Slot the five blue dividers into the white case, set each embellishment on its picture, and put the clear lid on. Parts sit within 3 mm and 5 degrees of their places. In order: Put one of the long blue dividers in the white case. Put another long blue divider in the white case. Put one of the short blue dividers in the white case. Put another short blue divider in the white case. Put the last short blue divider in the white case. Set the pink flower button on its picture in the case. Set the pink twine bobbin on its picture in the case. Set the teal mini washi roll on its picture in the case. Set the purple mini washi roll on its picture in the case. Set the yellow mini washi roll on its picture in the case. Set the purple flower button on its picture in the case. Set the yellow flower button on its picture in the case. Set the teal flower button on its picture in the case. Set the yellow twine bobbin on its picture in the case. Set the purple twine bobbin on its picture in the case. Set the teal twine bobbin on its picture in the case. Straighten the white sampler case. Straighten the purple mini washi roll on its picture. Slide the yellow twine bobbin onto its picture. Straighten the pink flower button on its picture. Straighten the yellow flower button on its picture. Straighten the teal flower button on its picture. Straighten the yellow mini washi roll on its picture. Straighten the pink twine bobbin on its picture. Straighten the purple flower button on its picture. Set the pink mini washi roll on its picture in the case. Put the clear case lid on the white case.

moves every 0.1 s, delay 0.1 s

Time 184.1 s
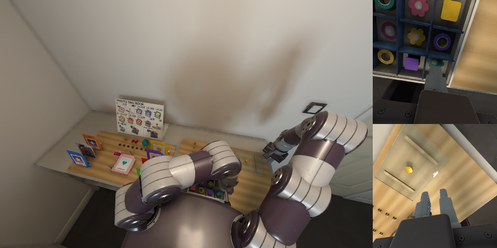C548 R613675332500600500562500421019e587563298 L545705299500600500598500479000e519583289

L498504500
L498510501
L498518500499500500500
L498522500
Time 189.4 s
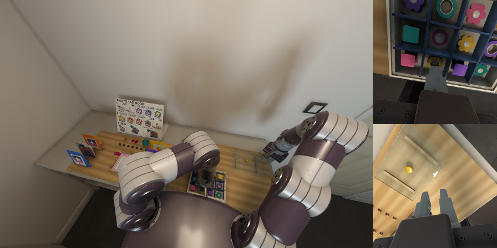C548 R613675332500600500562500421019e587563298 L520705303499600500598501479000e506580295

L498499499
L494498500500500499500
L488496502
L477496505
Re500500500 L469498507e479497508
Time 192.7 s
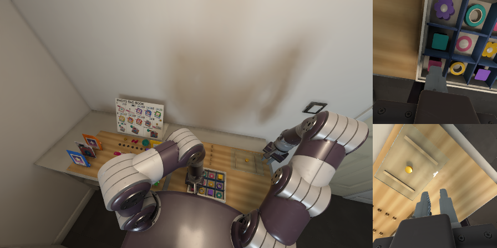C548 R613675332500600500562500421019e587563298 L508704308499600499598500479000e495579298

L506500540
L507500545
L506500544
L504500534
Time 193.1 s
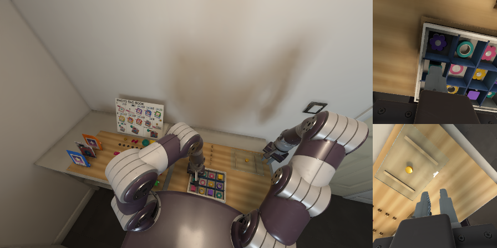C548 R613675332500600500562500421019e587562298 L511705326500600499598500479000e494582307

L502499522
L501499510
hold
hold
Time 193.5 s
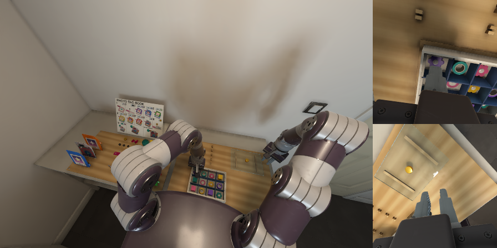C548 R613675332500600500562500421019e587562298 L512705332500600500598500479000e493584310

hold
L499504499
L500510499
L500518499500500501500
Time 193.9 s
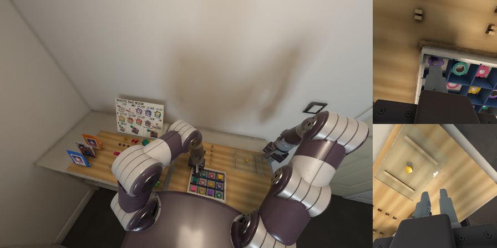C548 R613675332500600500562500421019e587562298 L512707332500600500598500479000e494585311

L500522500
L499519500
L499513499
L498506499
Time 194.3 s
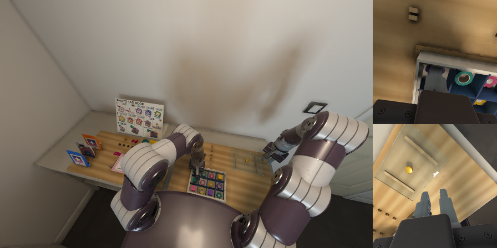C548 R613675332500600500562500421019e587562298 L512715331499600500598501479000e496592313

L499502499
L501501498
L503501496
L502497497
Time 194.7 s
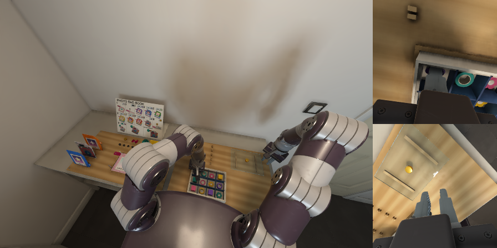C548 R613675332500600500562500421019e587563298 L513715331499600500598501479000e497593312

L500491498
L499482499
L499475499
L499478499
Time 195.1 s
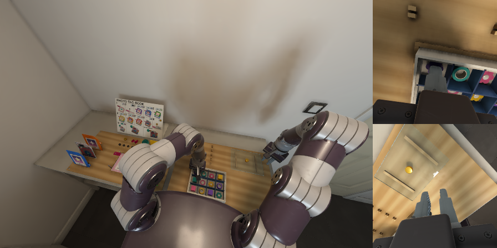C548 R613675332500600500562500421019e587562298 L513709331499600500598501479000e496587310

L499485499
hold
L499497500
hold
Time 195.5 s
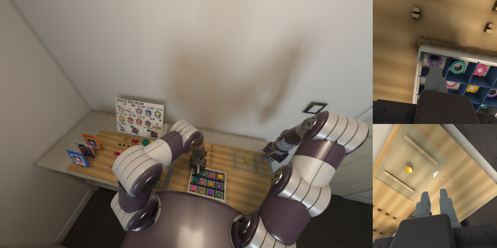C548 R613675332500600500562500421019e587562298 L513705331499600500598501479000e495584310

hold
L499498499499498499514
L499497501498496499500
L499497505497491500500
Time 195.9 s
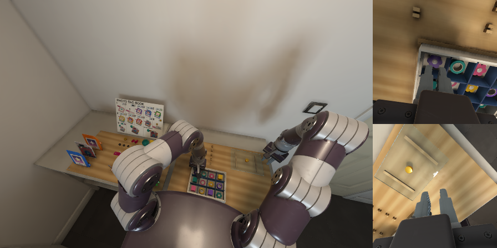C548 R613675332500600500562500421019e587562298 L513704331500600499598500481014e494583310

L498498509496488500500
L498498513494485500500
L498499514493483500500
L499499515493482500500
